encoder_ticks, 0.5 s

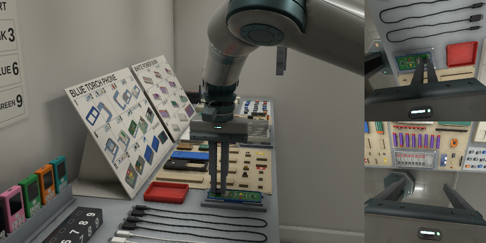R joints -10 126 18 114 125 -81 31, 451 -435 233, 0 0 -100, 0 -100 0, 128. L joints 118 33 -126 115 -76 63 -13, 541 172 29, 0 0 -100, 99 10 0, 11. Torso joints 618. Base. Camera 358 997 412, 30 -92 -26, -95 -31 -1
1936,3477,2256,3350,3465,1127,2396,128,3385,2422,613,3357,1182,2767,1905,11,618,0,0,2048

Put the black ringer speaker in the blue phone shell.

1934,3478,2257,3349,3465,1128,2395,128,3383,2424,613,3357,1180,2767,1905,10,618,0,0,2048
